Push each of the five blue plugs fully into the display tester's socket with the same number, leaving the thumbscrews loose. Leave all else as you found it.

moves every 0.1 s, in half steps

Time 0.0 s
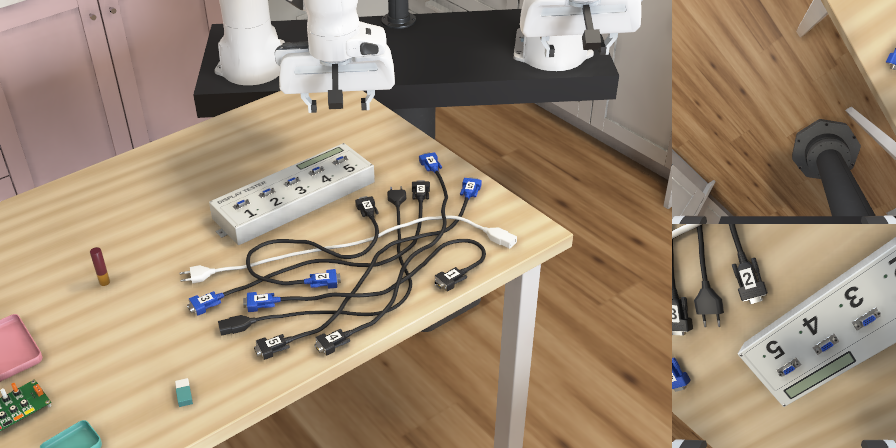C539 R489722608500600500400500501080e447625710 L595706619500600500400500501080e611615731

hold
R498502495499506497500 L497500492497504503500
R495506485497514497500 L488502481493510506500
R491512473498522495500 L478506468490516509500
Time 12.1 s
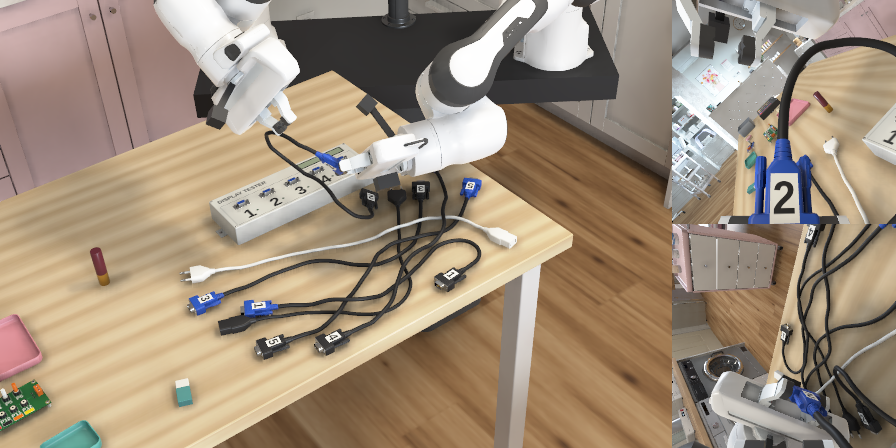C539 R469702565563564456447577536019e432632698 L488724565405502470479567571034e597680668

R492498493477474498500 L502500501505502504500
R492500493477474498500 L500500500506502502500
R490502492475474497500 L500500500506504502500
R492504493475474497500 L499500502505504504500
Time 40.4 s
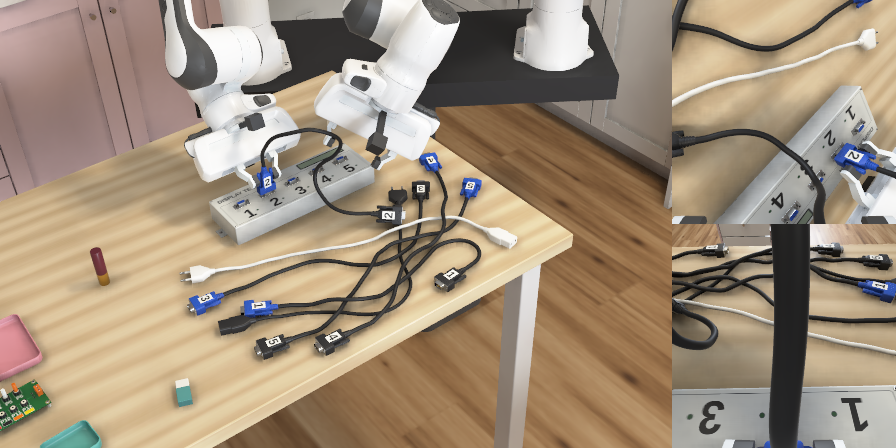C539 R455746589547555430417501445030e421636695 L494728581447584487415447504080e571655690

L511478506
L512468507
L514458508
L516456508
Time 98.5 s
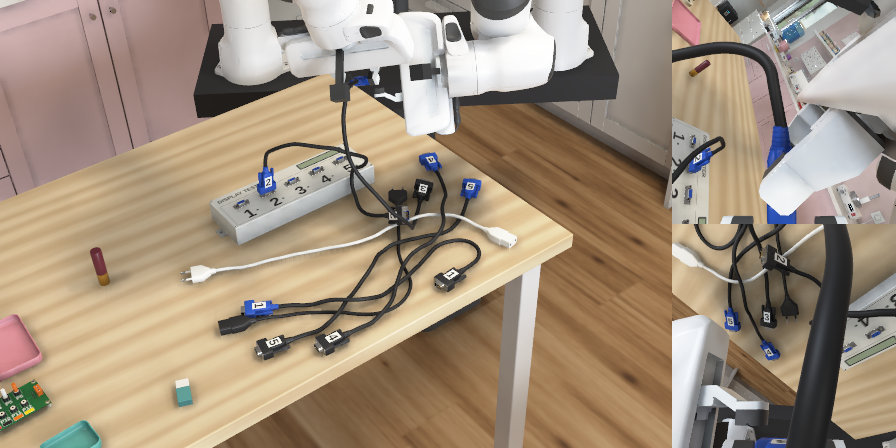C539 R500695584525594523404521520030e434655678 L507695588400507500494415552031e627657676

R490502509487494495500e450472520 L588494499508500501500
R484504513479490492500 L573492500518496503500
R481508516472486489500 L545492500528496504500
R479512522469484491500 L525494501533496504500
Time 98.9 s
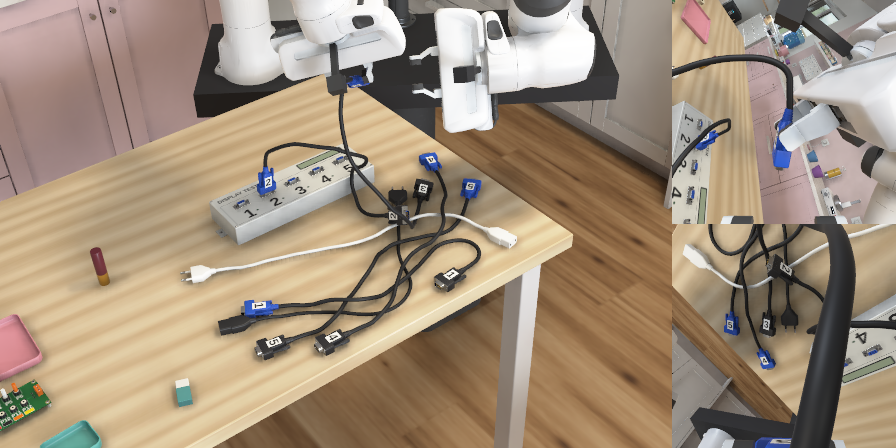C539 R497696587529595511404528509030e422647684 L522694588400505498495408540031e636653680

R477514521469484491500 L518496498535494505500
R477516521469484492500 L511496498534494506500
R473518520468484494500 L509496499534496506500
R476518519468484494500 L509496499534496506500
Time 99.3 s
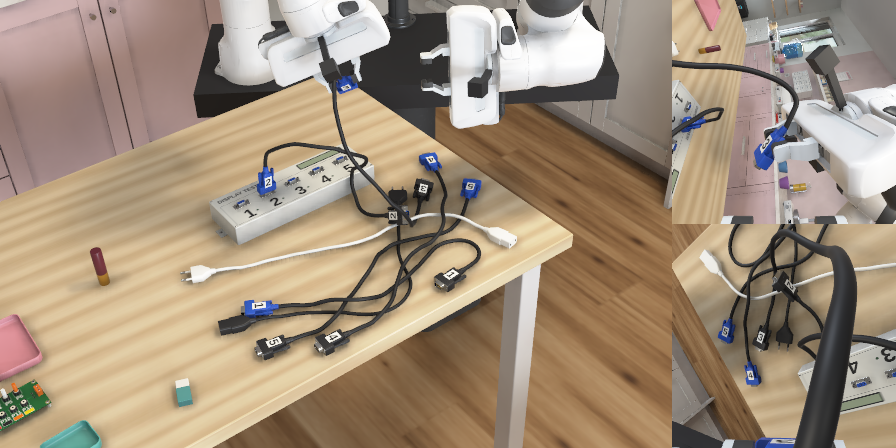C539 R493699591533594495406532492030e410639695 L525693588400502495497401517031e637651682

R474520518469484497500 L507496498534496506500
R474524518468484499500 L507494498534496506500
R474526518468486499500 L507494498534496506500
R471532515468486499500e469496527 L505496498532496506500
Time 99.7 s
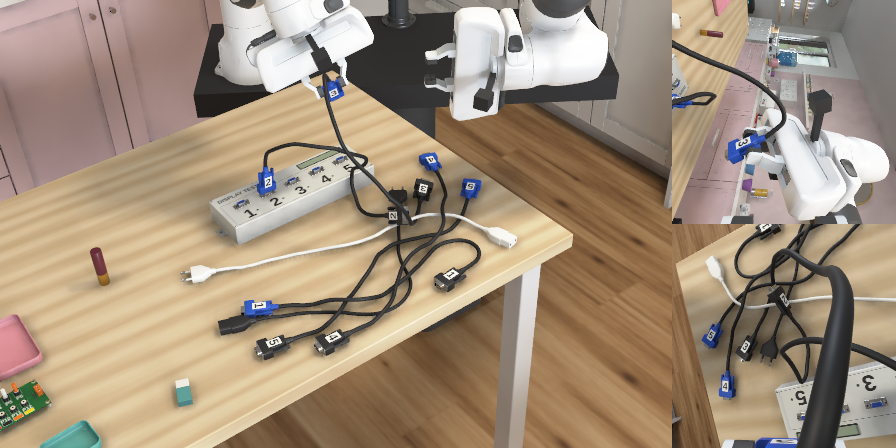C539 R487705595537590474409529470030e403635703 L527692587400498491503401486031e638650683

R471534515468486501500e475498521 L504498500533496508500
R467540513467486503500 L505496498533496508500
R468546511467486503500 L507496498533496508500
R463558507469488503500 L505496498533498508500
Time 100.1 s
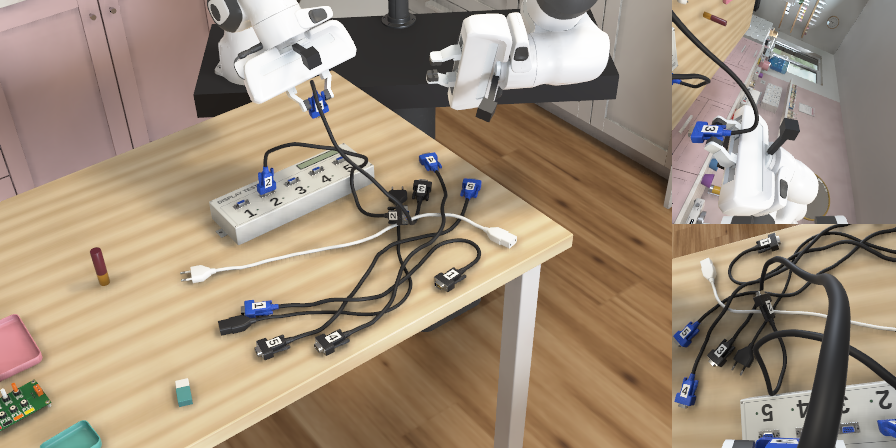C539 R481712598539583459413519455030e400634707 L528691587401495488509407464031e639650684

R463564507470490506500 L506496500533498508500
R467560503477492504500 L507496498531498508500
R472554500484494503500 L507496498529498509500
R472558496486496503500 L503496497531498509500
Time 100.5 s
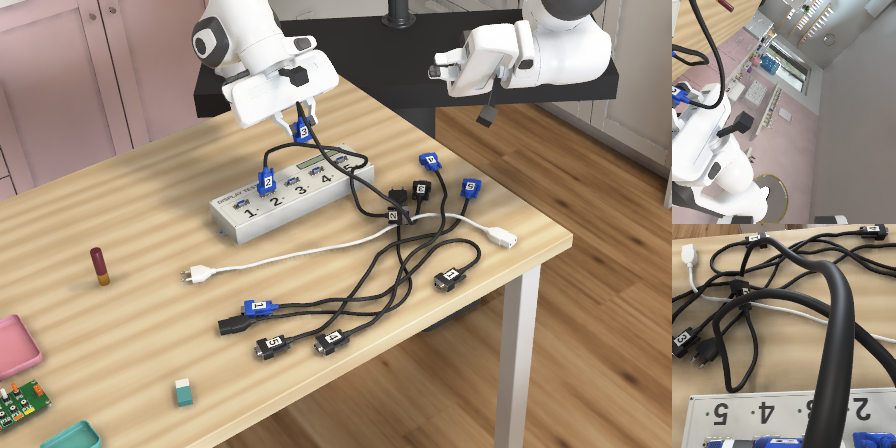C539 R472728599540574446416506446030e409633703 L529690587402492484516422439031e640649685

R473558492488496504500e576506462 L506494500533498510500
R473550486490498503500e549514467 L506496500533500510500
R476546489495502502500e524520471 L503496499531500509500
R489528494e515512484 L503496497523500507500
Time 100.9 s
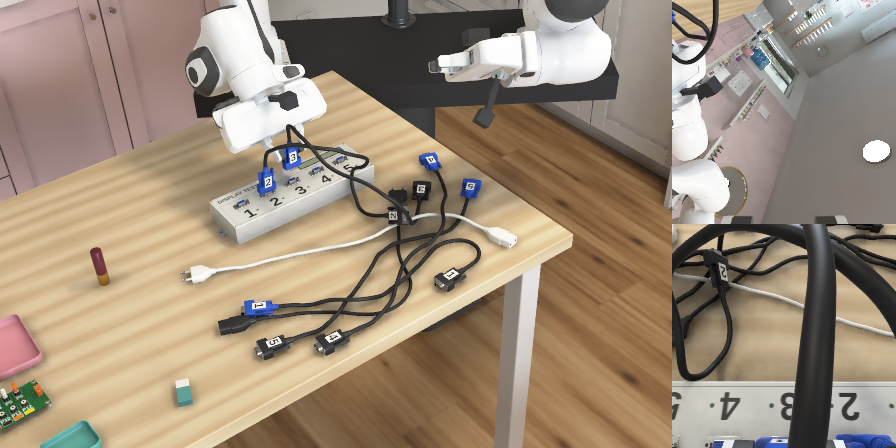C539 R467739598541571442418500443030e418636695 L530689587402489481522442422031e640649685

Re511504493 L505496498517498506500
L502498501
R501500498 L502500501502500501500
L500500500
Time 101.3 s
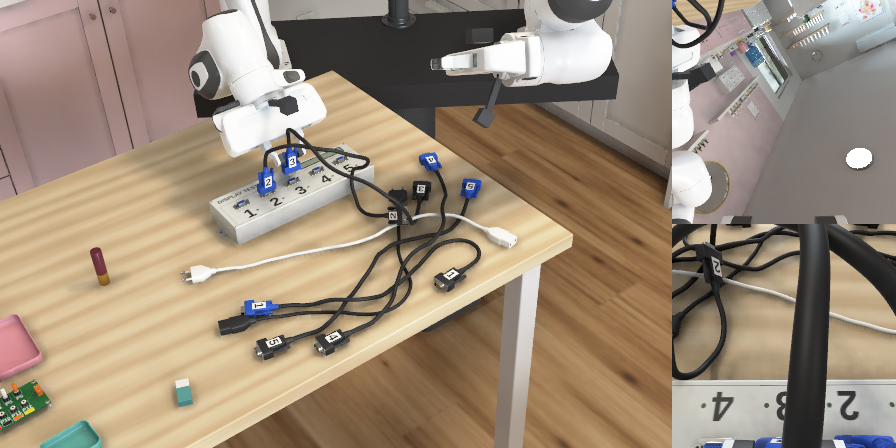C539 R467740597540571441417500444030e420636694 L531689586403488479524449417031e641649685

hold
hold
R499504502501498498500
R497508501499496497500
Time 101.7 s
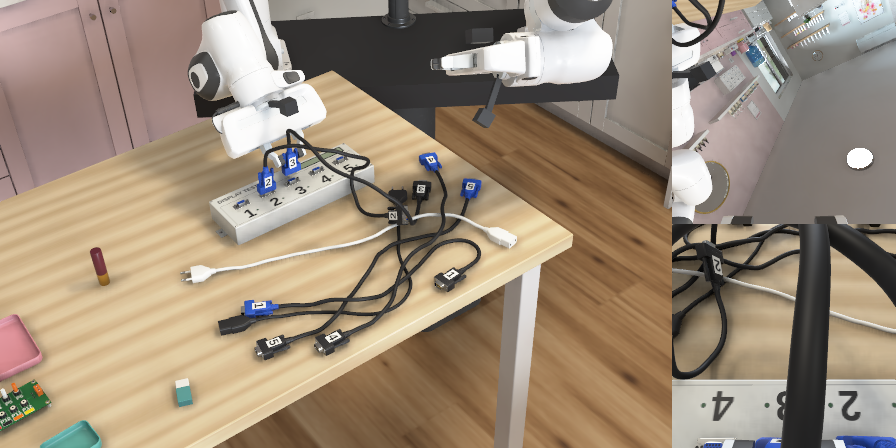C539 R467741597540571442418500443030e419637694 L531689586403488479524449417031e641649685

R497510501499496497500
R500512500498496499500 L500500500
R498512499
R498512499
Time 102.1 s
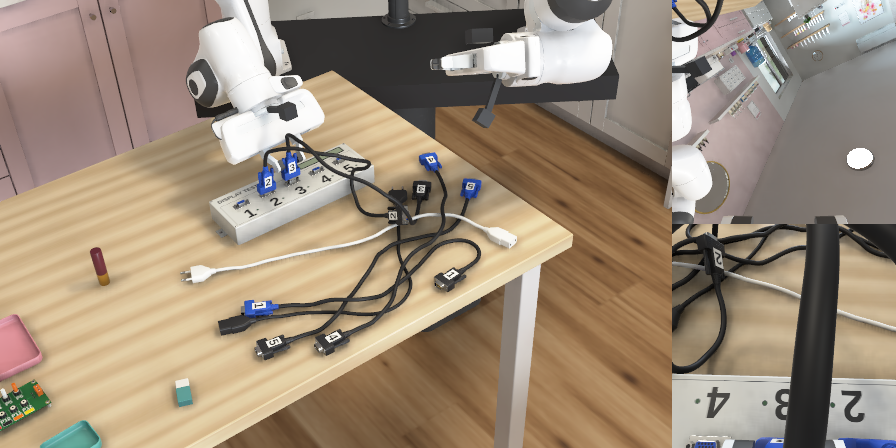C539 R466744597542570442419500441030e418639692 L531689586403488479524449417031e641649685

R499510502503500499500
R499516504504500501500
R497526507506500502500
R496538509507502503500
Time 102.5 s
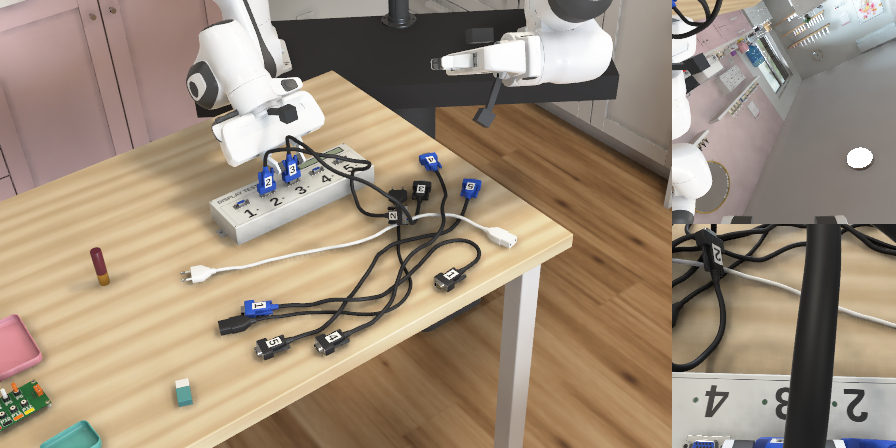C539 R466745598542571443419501441030e417640691 L531689586403488479524449417031e641649685

R496538509
hold
R501512503503500499500
R501496498498498499500
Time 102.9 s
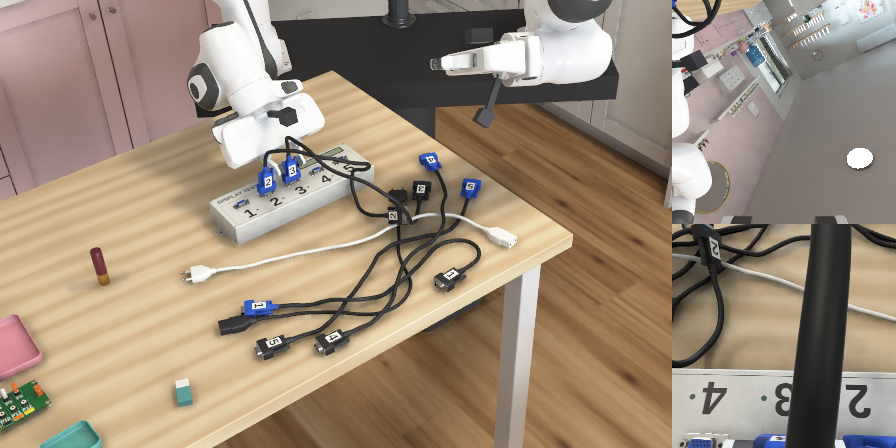C539 R466746598542571443419501442030e418640691 L531689586403488479524449417031e641649685

R501492496496498499500
hold
R503490497
hold
R503490497498500499510
R501490496498500499507
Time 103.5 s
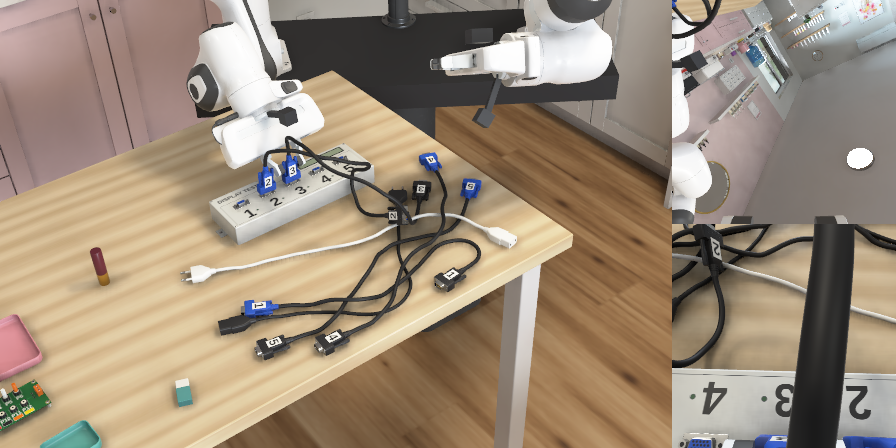C539 R466746598542571443419501441030e418640691 L531689586403488479524449417031e641649685

hold
hold
hold
hold
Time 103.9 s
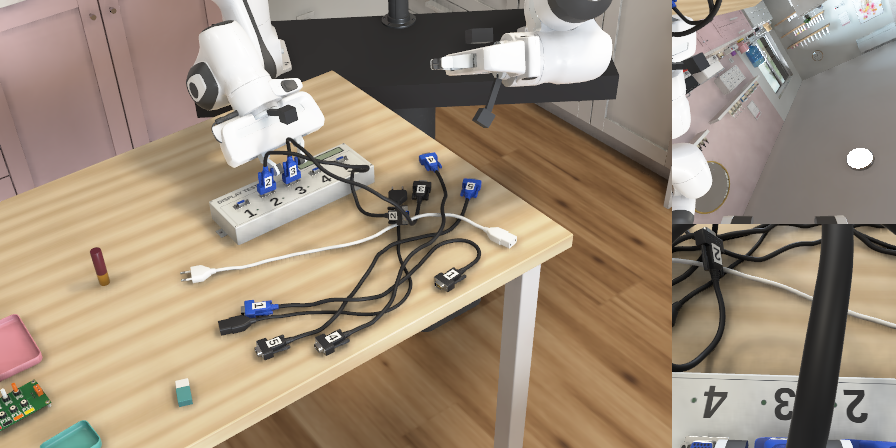C539 R466745597542570443419500441037e417640691 L531689587403488479524449417031e641649685

hold
R494486511497502501500
R485468524497504503500
R476448525495512509500
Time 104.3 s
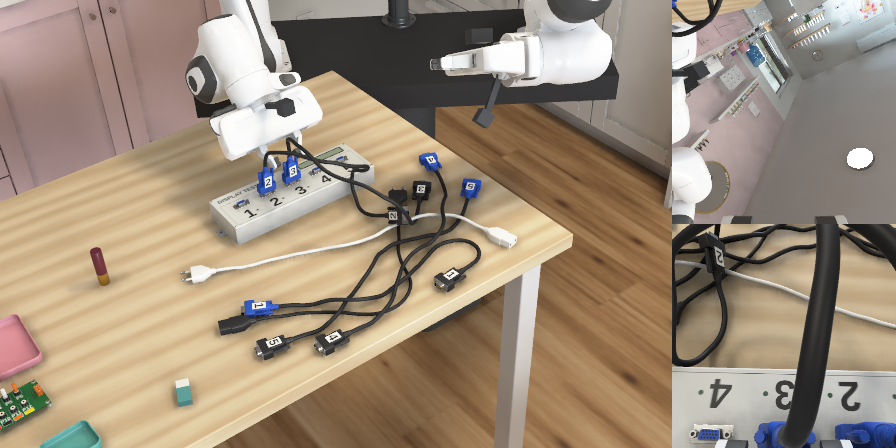C539 R465741600541570441419499442037e419636694 L531689587403488480524449417031e641649685

R465438519492522516500
R459424506492528522500
R446420490495530524500
R433434468500528522500
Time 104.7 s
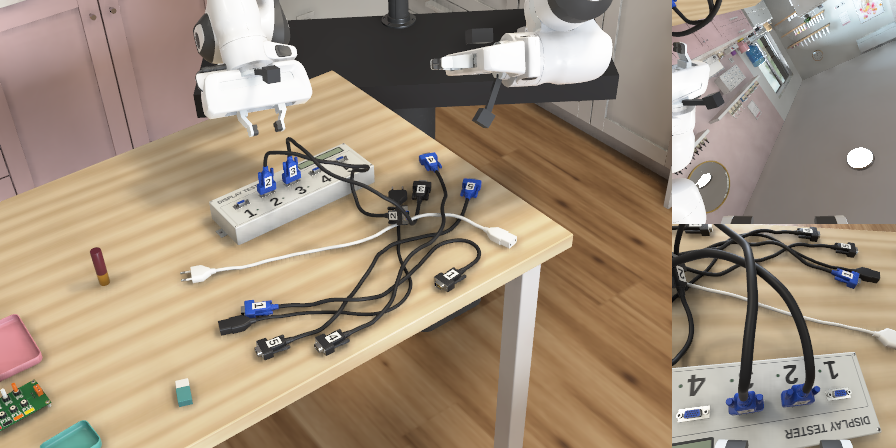C539 R455726601519570431410484458037e433624710 L531689586403488480524449417031e641649685

R424452446505526521500
R422474428508524518500
R430488418509522516529
R440500409510520514500
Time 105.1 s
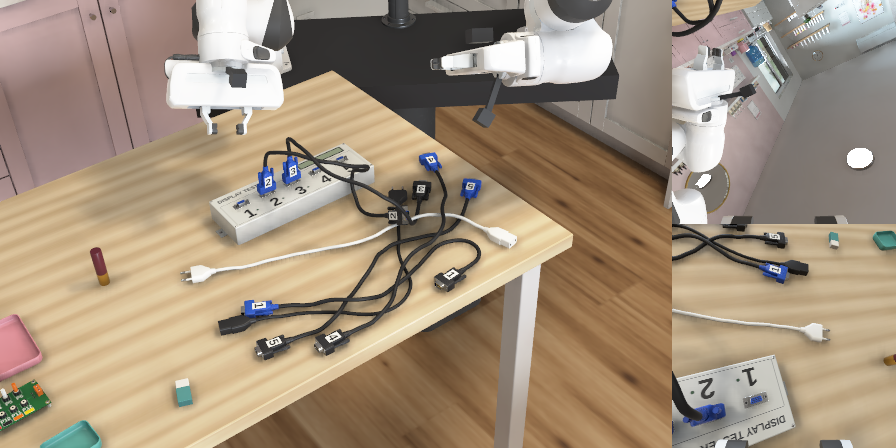C539 R439719587498575434407474473037e440624709 L531689587403488479524449417031e641649685

R458506401510518512500
R475512396511518511500
R491518394512516509500
R506528398511512506500
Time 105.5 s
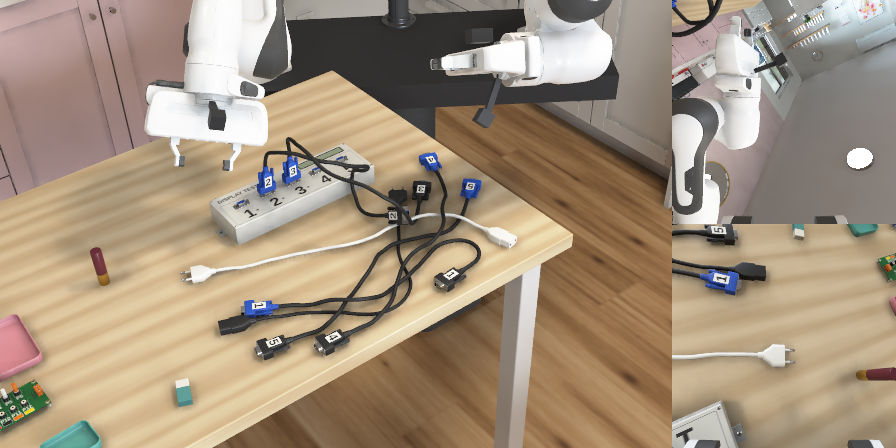C539 R433722564485580442407469482066e448636695 L531689586403488479524449417031e641649685

R518538402510508502500
R528552410508504497500
R530564420507502492500
R535576430506498485500
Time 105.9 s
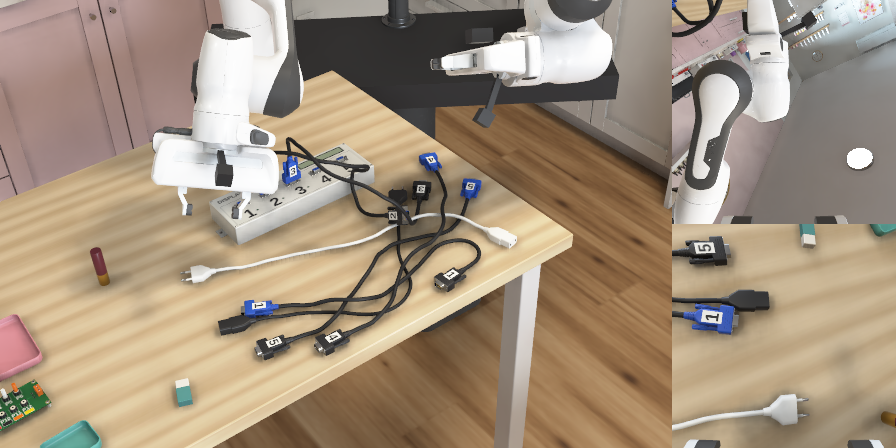C539 R437730546484584449405472484066e449655679 L531689586403488479524449417031e641649685

R542580435503492480500
R550576442501490475500
R554570448499488470500
R545554459497488473500
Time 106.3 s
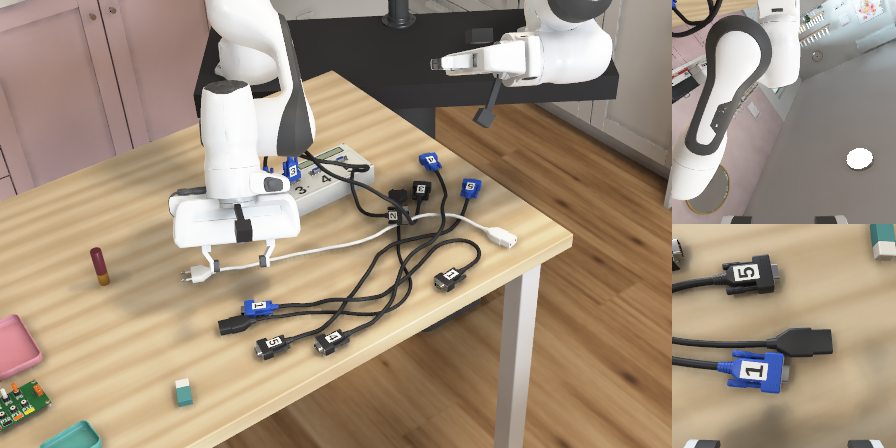C539 R449749531504587452403491476066e443680669 L531689586403488479524449417031e641649685

R528536472497492480500
R516516485496496488500
hold
R501502498499500497500
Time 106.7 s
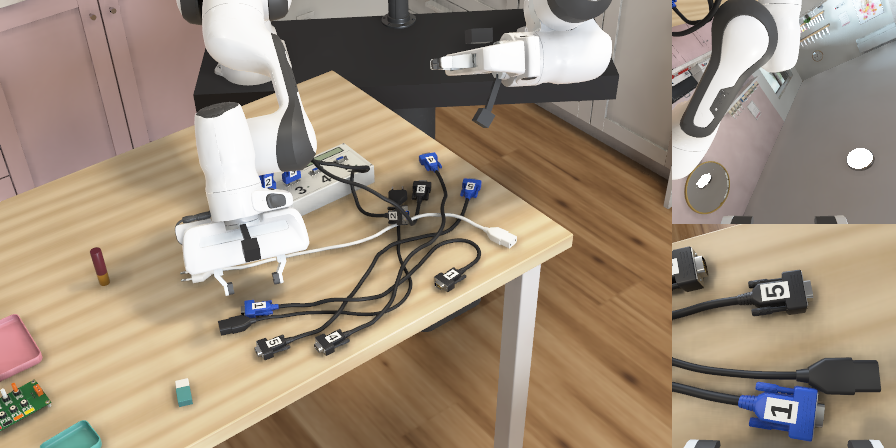C539 R453753527514586451404500473066e441692668 L531689586403488479524449417031e641649685

hold
hold
hold
R498512499500504500500
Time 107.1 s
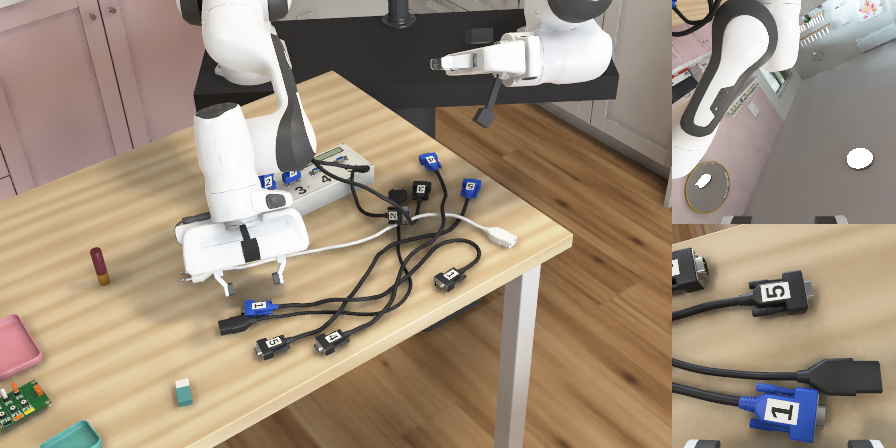C539 R453754527514586451404500473066e441692668 L531689586403488479524449417031e641649685

R498526499498506499500
R498536499498508499500
R497534497499508502500
R499530497
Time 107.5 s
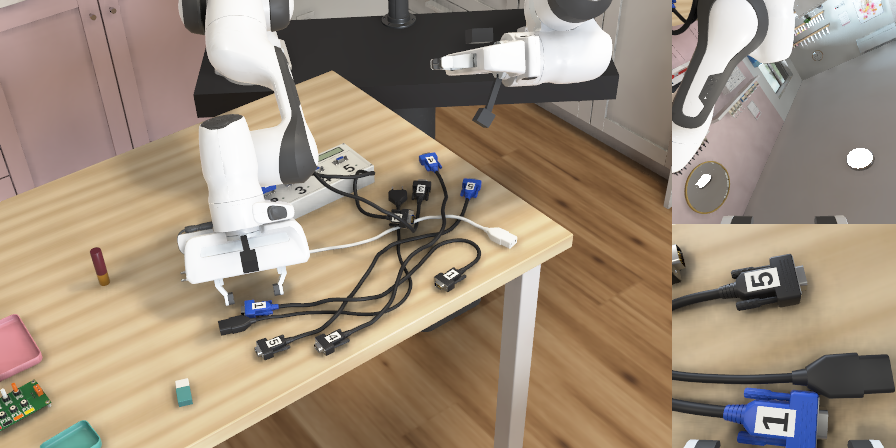C539 R453759527512585449402500478066e441699668 L531689587403488479524449417031e641649685

R500522500500502500500
R498508499
R500504500
hold
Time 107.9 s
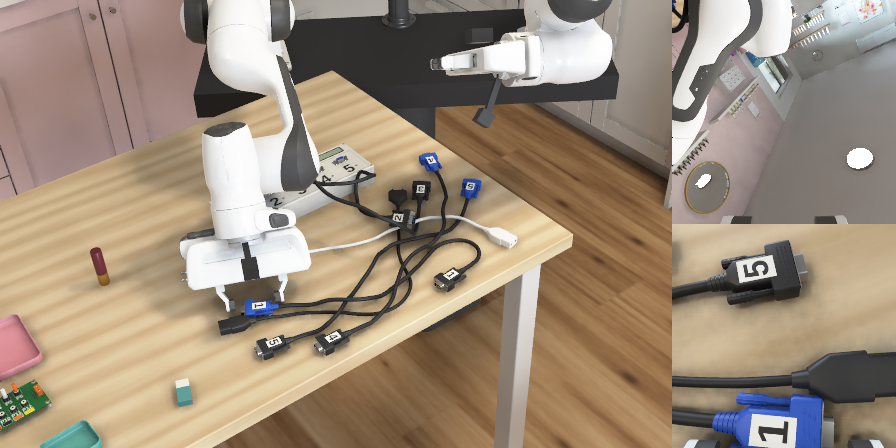C539 R453762526511585449402500480066e441703668 L531689586403488479524449417031e641649685

R499502502500500500460
R499502502500500500460
R500502500500498500460
hold
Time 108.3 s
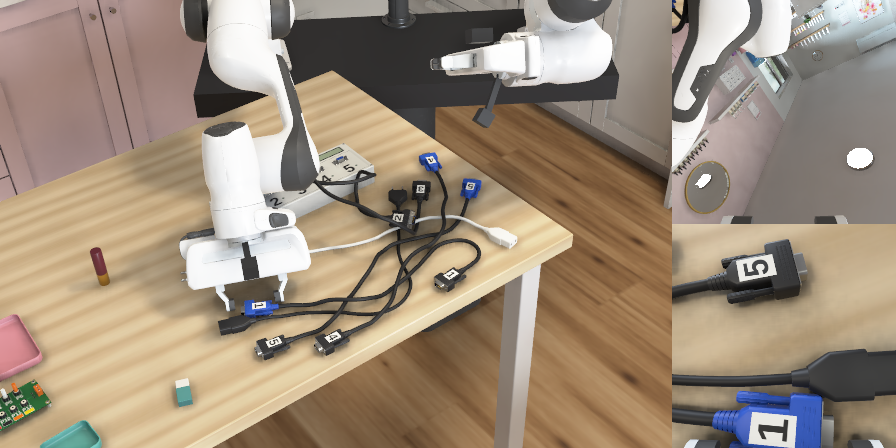C539 R453762526511585449402500479066e441702668 L531689586403488479524449417031e641649685

R500502500500500500500
R502504501500502500460
R499502502500500500490
R489500507500498500490
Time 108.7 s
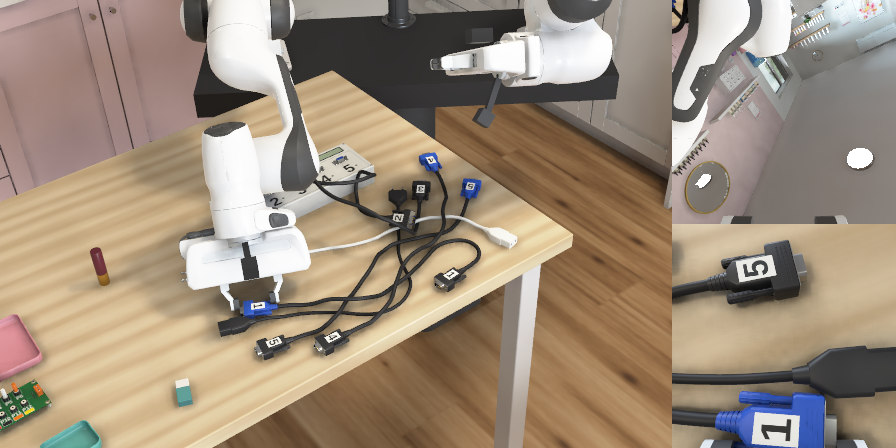C539 R453762526511585449402500479051e441701668 L531689586403488479524449417031e641649685

R475498514500494500490
R461496519501488498500
R454494521502484501500
R450494520500478500500
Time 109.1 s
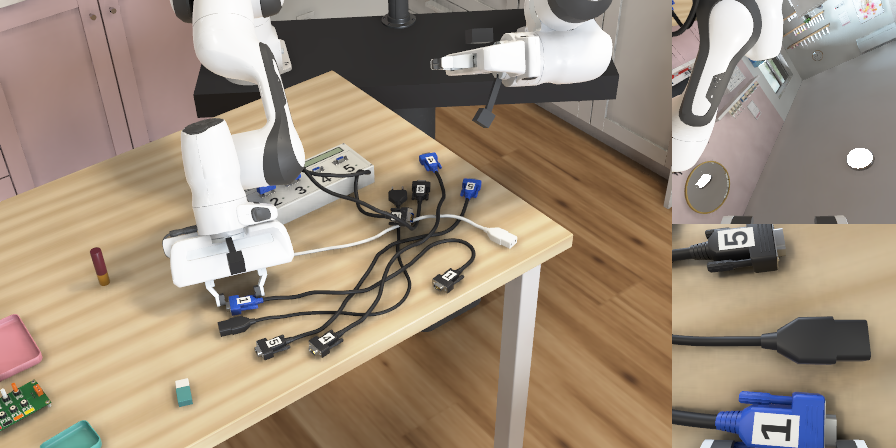C539 R445762530515585450404500471051e437689668 L531689586403488479524449417031e641649685

R449494515501474498500 L500500500
R447498510501474498500
R457498505500476500500
R467498503500480500500
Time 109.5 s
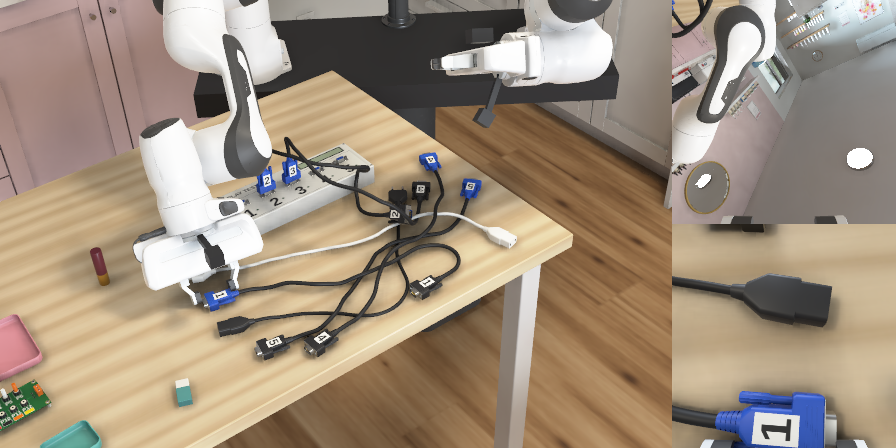C539 R435762533525585454412500452051e428686668 L531689586403488479524449417031e641649685

R471502502500482500500
R476504502501486498500
R485502501501492498515
R492502499498496499500
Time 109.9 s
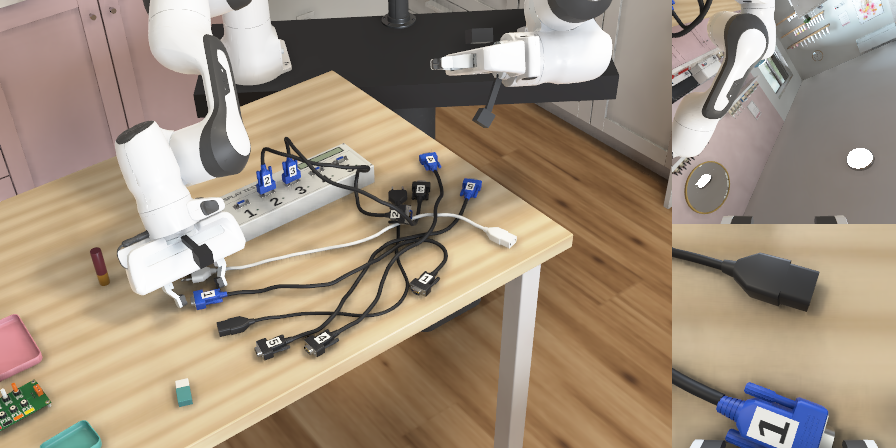C539 R430762533530585457418500443065e424688668 L531689586403488479524449417031e641649685

R498498499
R500482500500502500500
R500464500502506501500
R501460496504518501500
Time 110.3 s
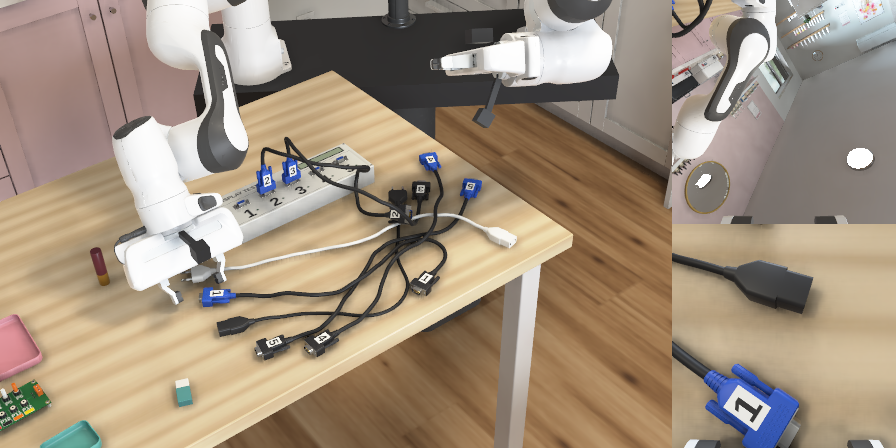C539 R429760534530585457417500444066e423685669 L531689586403488479524449417031e641649685

R504476495506528500500
R506490496506532502500
R502492494506534502500
R505494493506534502500
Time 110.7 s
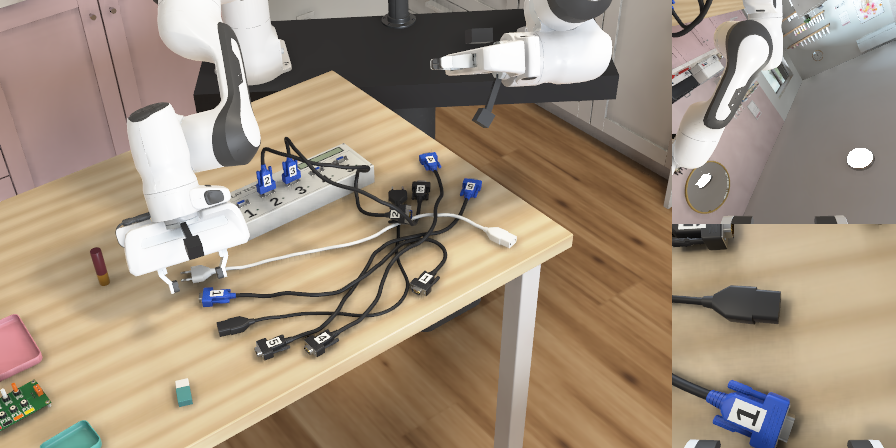C539 R430755532518587455406502466066e428682669 L531689587403488480524449417031e641649685

R505498493506534502500
R504500495505532504500
R504498495505532504500
R504498495506532502500
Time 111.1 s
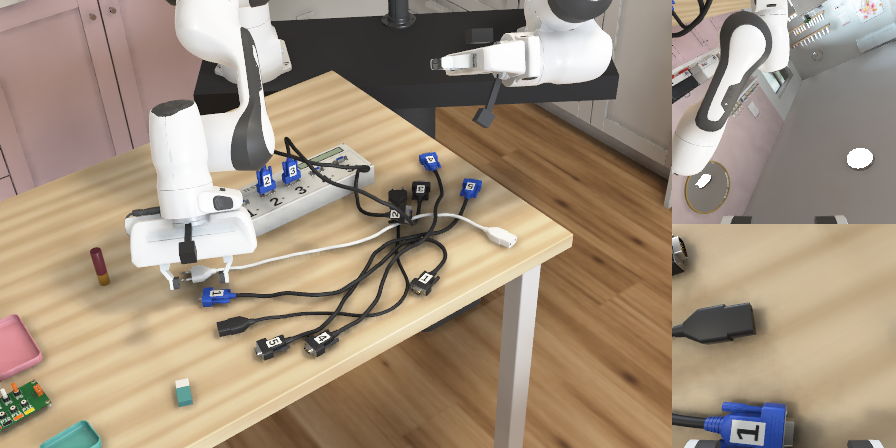C539 R431754531505589456400501492066e434684668 L531689586403488479524449417031e641649685

R504500495504530501500
R503500497503522503500
R505500498501514503500
R503500499500508500500
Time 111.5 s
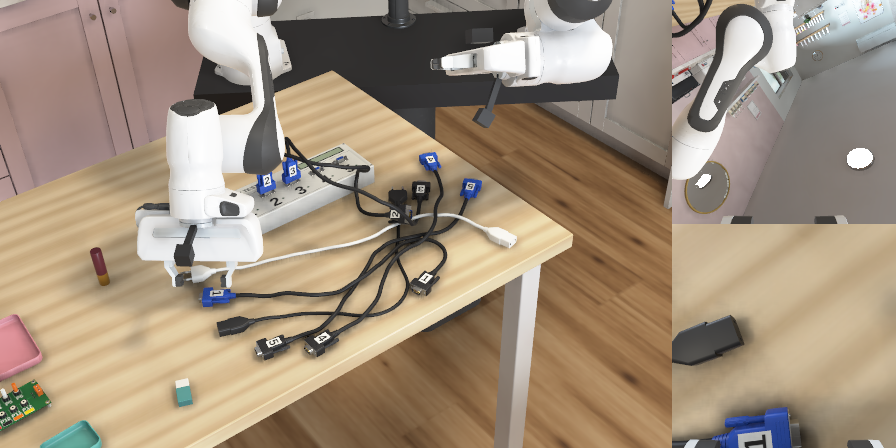C539 R432754530496590458400500509066e437687668 L531689586403488479524449417031e641649685

hold
hold
hold
R500500500500494500500
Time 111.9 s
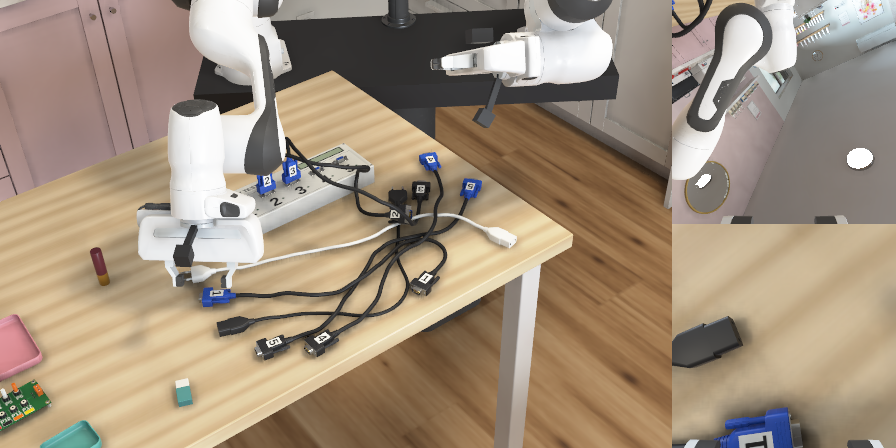C539 R432754530496591458401500511066e438687668 L531689586403488479524449417031e641649685

R503500499500486500500
R503500499498480499500
R506502500496476499500
R506502500496470499500
